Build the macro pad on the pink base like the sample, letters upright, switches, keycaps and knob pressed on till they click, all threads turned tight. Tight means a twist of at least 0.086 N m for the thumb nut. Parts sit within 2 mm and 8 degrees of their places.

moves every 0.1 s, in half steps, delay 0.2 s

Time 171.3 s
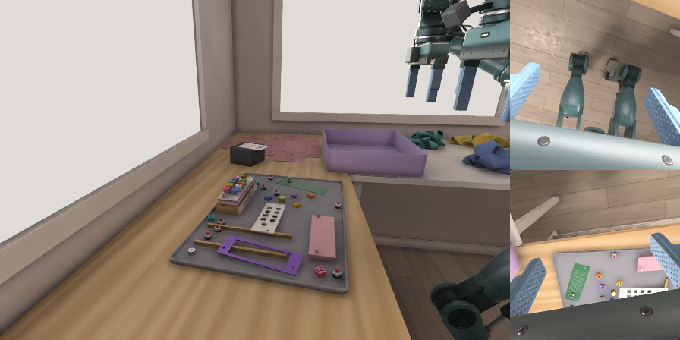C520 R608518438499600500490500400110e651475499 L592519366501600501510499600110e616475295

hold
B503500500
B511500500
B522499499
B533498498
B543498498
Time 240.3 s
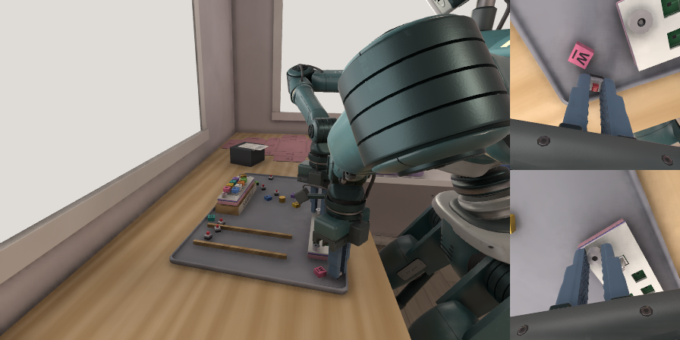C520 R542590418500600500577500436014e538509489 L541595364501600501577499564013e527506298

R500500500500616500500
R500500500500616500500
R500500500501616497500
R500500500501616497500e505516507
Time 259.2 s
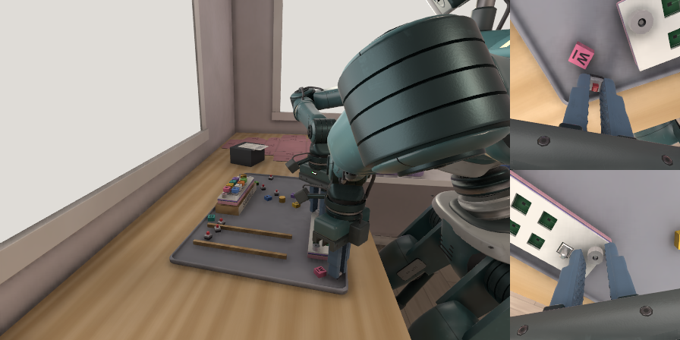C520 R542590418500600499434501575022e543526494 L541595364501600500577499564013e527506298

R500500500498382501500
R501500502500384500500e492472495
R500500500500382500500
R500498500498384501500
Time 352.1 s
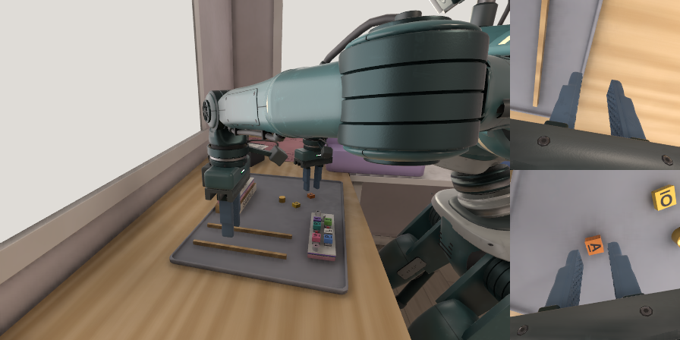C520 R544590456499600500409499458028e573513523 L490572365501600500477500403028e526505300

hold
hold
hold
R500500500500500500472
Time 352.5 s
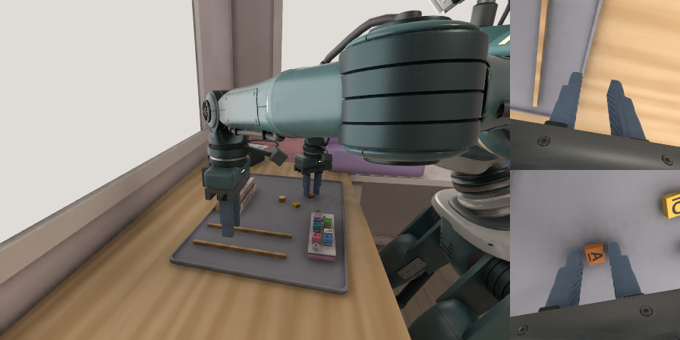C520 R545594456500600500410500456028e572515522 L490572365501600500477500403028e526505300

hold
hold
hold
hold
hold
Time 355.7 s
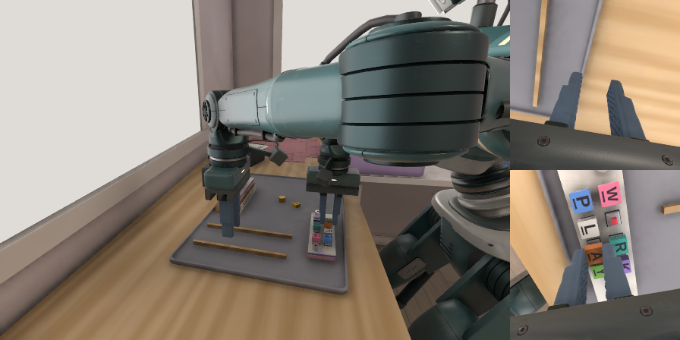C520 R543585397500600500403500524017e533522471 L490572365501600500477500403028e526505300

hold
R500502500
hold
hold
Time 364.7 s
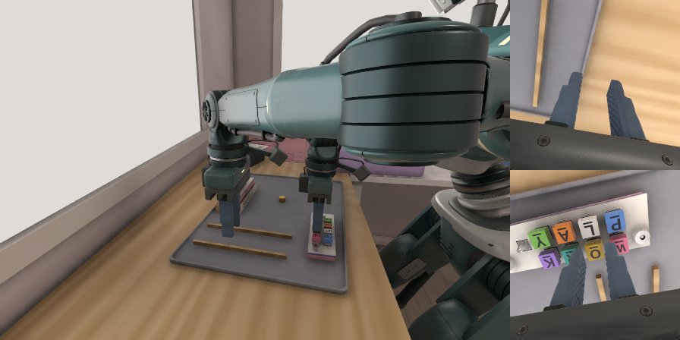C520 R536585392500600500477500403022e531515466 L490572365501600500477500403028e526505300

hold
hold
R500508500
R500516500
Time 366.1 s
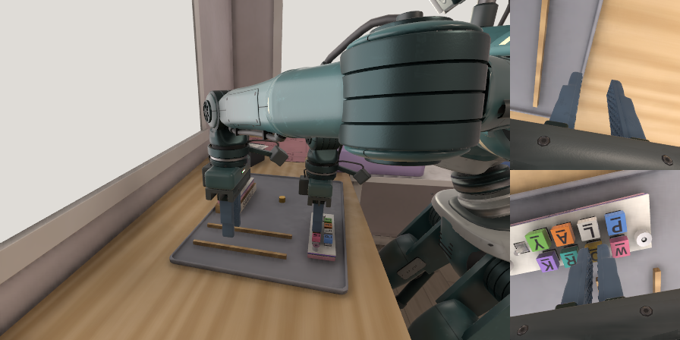C520 R536587392500600500477500403007e531516466 L490572365501600500477500403028e526505300

R480496573500552500500
R476500592500566500500
R475502599500572500500
R475504599500572500500
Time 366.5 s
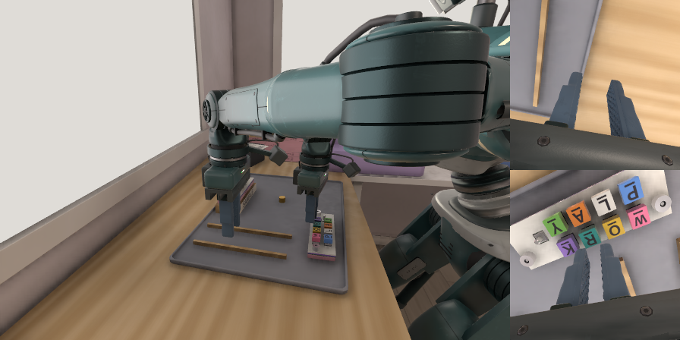C520 R533584402499600500453500412018e533515476 L490572365501600500477500403028e526505300

R475506599502572499500
R477508598502572499500e552492577
R475510599500572500500
R475510594500570500500
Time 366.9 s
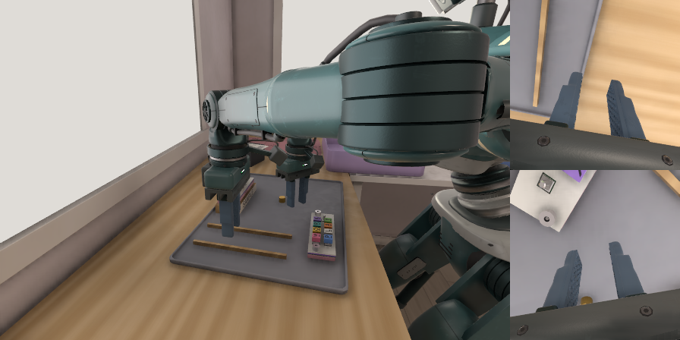C520 R527585424499600500413499450030e543515497 L490572365501600500477500403028e526505300

R481512580502558499500
R486512559502542499500
R492508531500522500500
R497504510500508500500
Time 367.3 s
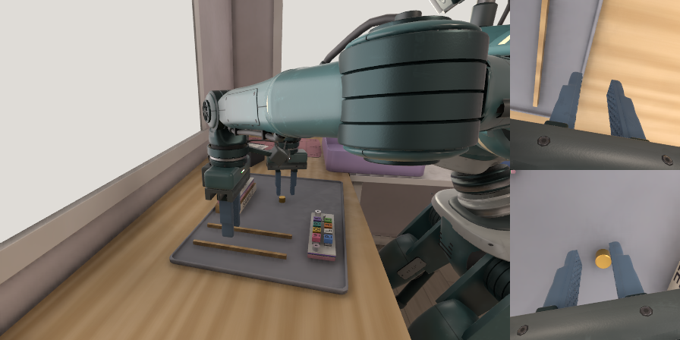C520 R522587445500600500400500499030e555514510 L490572365501600500477500403028e526505300

R498500501
hold
hold
hold
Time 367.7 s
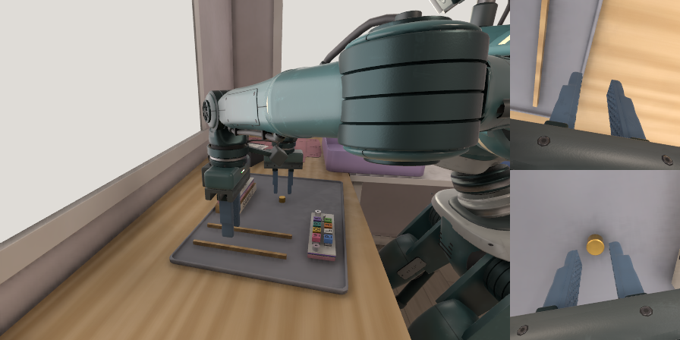C520 R521588449500600500401500510030e557515512 L490572365501600500477500403028e526505300

R500518500
R500532500
R502528499
R502516499
hold
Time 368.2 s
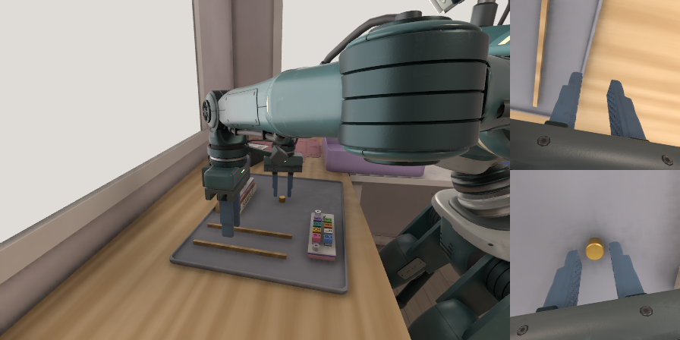C520 R521592449500600500400500510030e557516512 L490572365501600500477500403028e526505300

hold
R500500500500500500469
hold
hold
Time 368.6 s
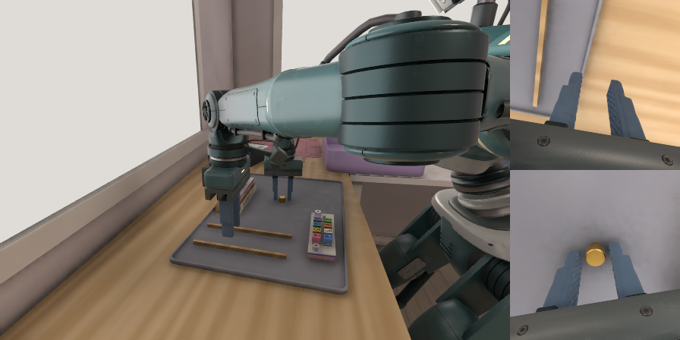C520 R521594449500600500400500510030e557517512 L490572365501600500477500403028e526505300

hold
hold
R500494500
R501486497
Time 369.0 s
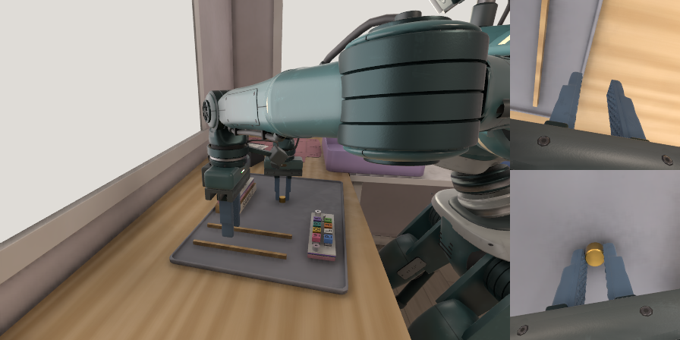C520 R521594449500600500400500510019e557517512 L490572365501600500477500403028e526505300

R510478481500502500500
R523470459500504500500
R538466437500506500500
R548468422500508500500e461492463
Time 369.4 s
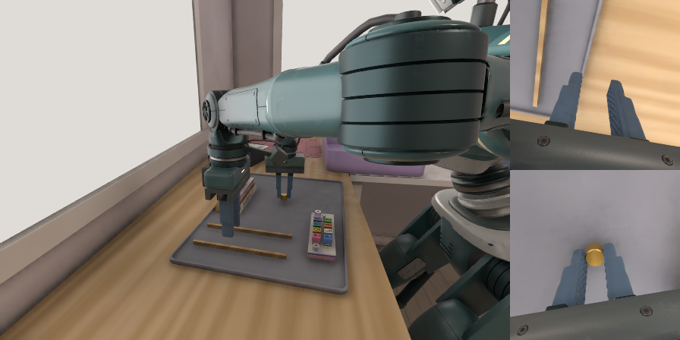C520 R523590446500600500401500511019e557516511 L490572365501600500477500403028e526505300

R551478419500508500500e454496451
R550488417500508500500e451504443
R550494417500508500500
R549494420500508500500
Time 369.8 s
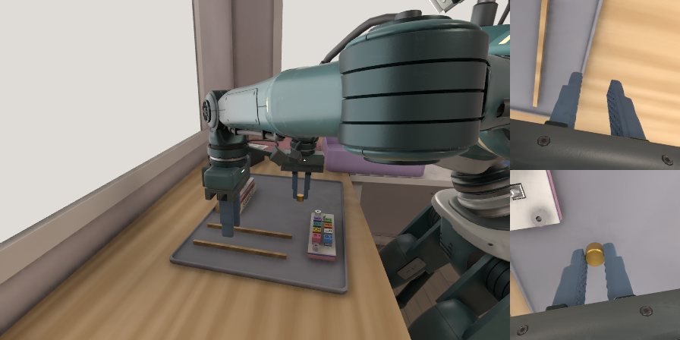C520 R533584429499600500401499517019e548515503 L490572365501600500477500403028e526505300

R541494433499508498500
R529494453497506499500
R516504475
R505514492
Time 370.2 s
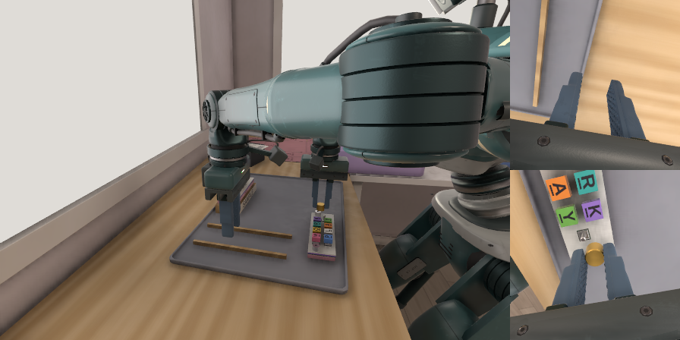C520 R543583413500600500403500523019e539518489 L490572365501600500477500403028e526505300

hold
hold
hold
R498502501
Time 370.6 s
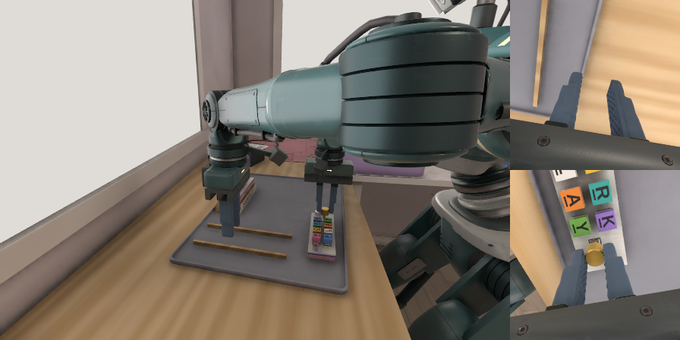C520 R544585411500600500403500523019e537520485 L490572365501600500477500403028e526505300

R498506501503500501500
R500514500
R500518500500500500500
hold
R500504500
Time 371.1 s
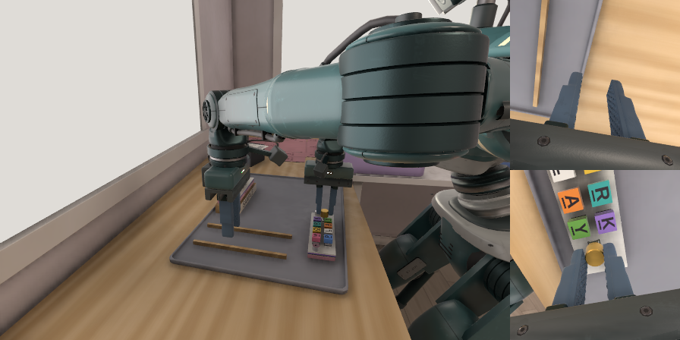C520 R544587411499600501403499523019e537520485 L490572365501600500477500403028e526505300

hold
hold
R500500500500500500510
R500500500500500500505
hold
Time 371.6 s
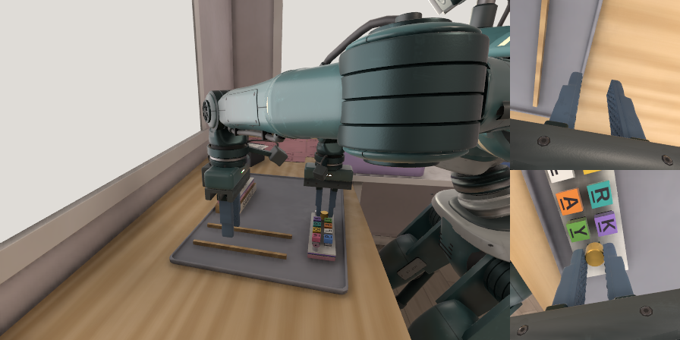C520 R544588411499600500403499523019e537521485 L490572365501600500477500403028e526505300

hold
R500492500
R500478500
R501474502
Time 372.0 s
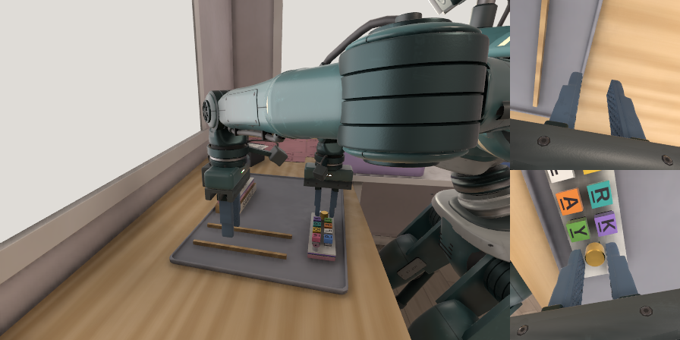C520 R544588411500600500403499523024e537521485 L490572365501600500477500403028e526505300

hold
R500498500
hold
R500500500500500500485
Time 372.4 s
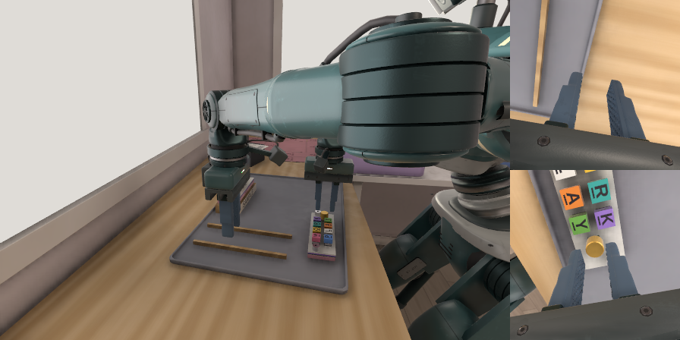C520 R544584411499600500403499523024e537519485 L490572365501600500477500403028e526505300

hold
hold
hold
R500506500
R500516500
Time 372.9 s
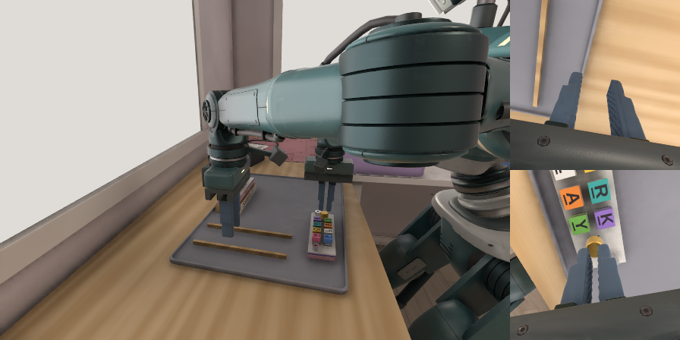C520 R544584411499600500403499523008e537519485 L490572365501600500477500403028e526505300

R500524500
R499528498
R499530498
hold
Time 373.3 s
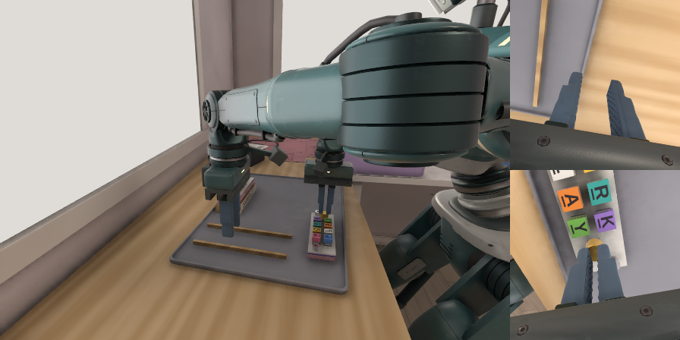C520 R544586411499600500403499523008e537520485 L490571365501600500477500403028e526505300

hold
hold
hold
R500510500
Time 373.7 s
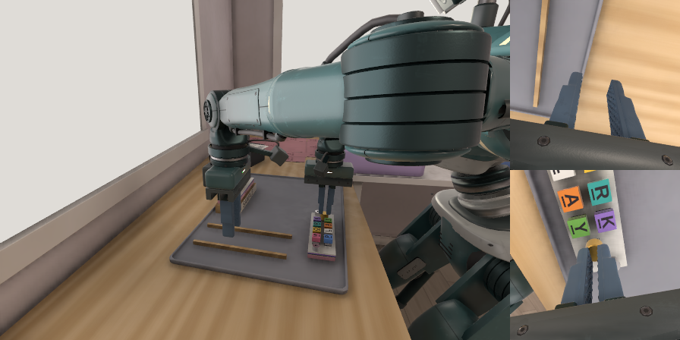C520 R544586411499600500403499523008e537521485 L490572365501600500477500403028e526505300

R497488497
R486462480
R475442460498500501540
R461438440500500500540
R453440424500500500540
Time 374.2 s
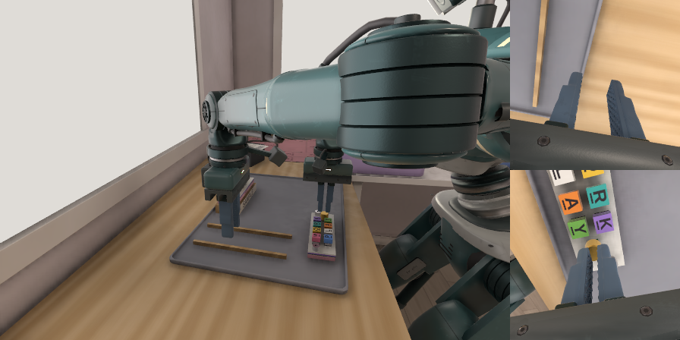C520 R543582409500600500403500523008e536519484 L490572365501600500477500403028e526505300

R450440416500500500540
R449440421500500500540
R459448434500500500535
R469462452
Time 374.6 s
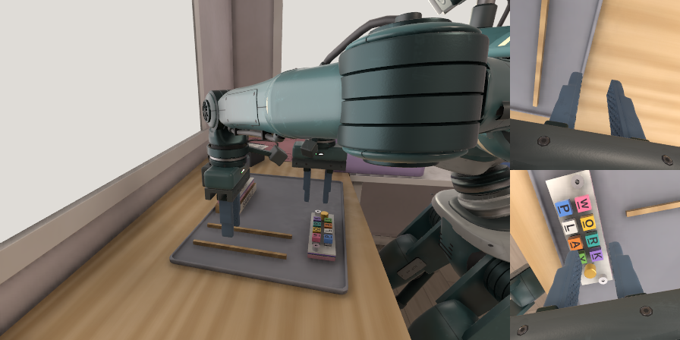C520 R534569393500600500403500523034e531512469 L490571365501600500477500403028e526505300

R484480474
R495494493
hold
hold
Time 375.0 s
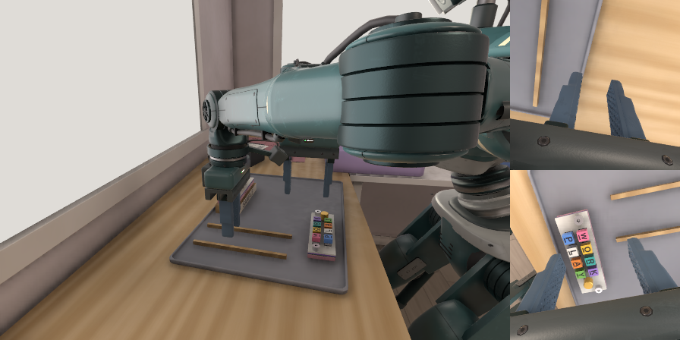C520 R527560382500600500403500523069e529507458 L490572365501600500477500403028e526505300

hold
hold
hold
R500500500
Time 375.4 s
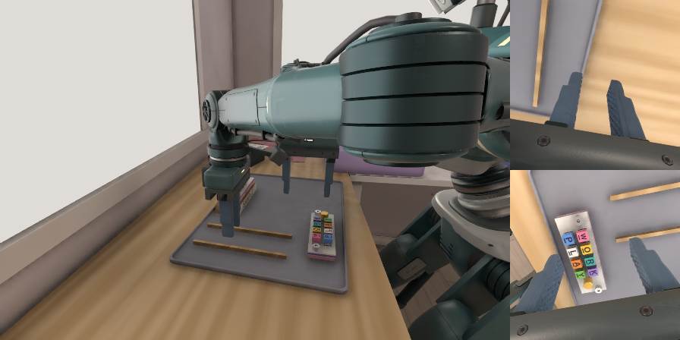C520 R527560382500600500403500523069e529507458 L490572365501600500477500403028e526505300

hold
hold
hold
hold
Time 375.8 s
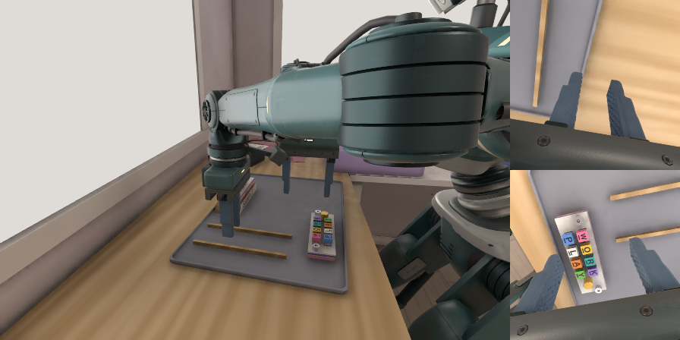C520 R527560382500600500403500523069e529507458 L490572365501600500477500403028e526505300

hold
hold
hold
hold
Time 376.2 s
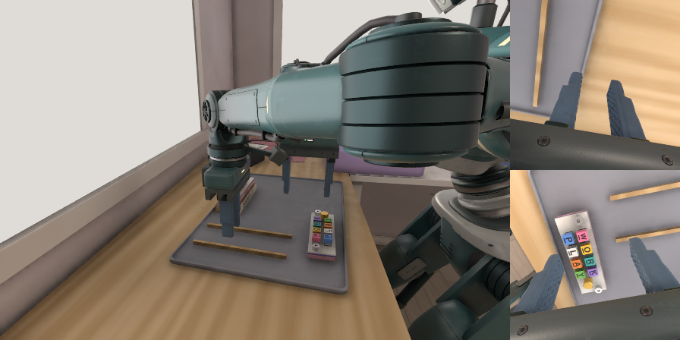C520 R527560382500600500403500523069e529507458 L490572365501600500477500403028e526505300

done
